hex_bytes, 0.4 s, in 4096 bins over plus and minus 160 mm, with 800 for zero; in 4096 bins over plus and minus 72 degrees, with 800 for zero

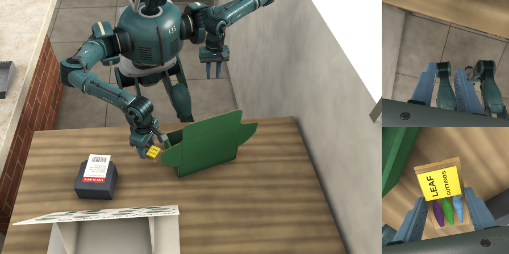R -135 933 664, 1 100 0, -42 0 -91, 51. L 107 874 989, 2 99 -16, -99 0 -13, 26. Base. Camera 1061, 2 77 63, 100 -2 0

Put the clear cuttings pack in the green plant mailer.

B3C4228158027FFAB88E5800800800800800800C2D800800800
